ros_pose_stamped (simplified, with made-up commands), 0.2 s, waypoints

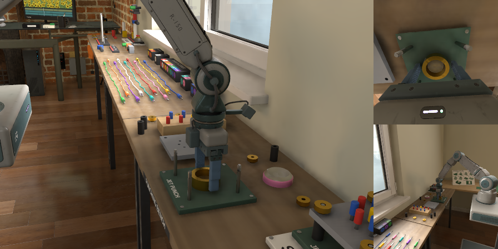R 567 -189 33, 1 0 -100, 3 -100 0, 80. Base. Camera 327 -883 428, 25 90 -35, 96 -26 2
pose: {position: {x: 0.5675, y: -0.1893, z: 0.0328}, orientation: {x: 1.000, y: 0.017, z: 0.003, w: 0.002}}
gripper: {position: 0.0797}
base: {forward: 0.0000, left: 0.0000, turn_left: 0.000}

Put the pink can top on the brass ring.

pose: {position: {x: 0.5735, y: -0.1890, z: 0.0619}, orientation: {x: 1.000, y: 0.017, z: 0.003, w: 0.002}}
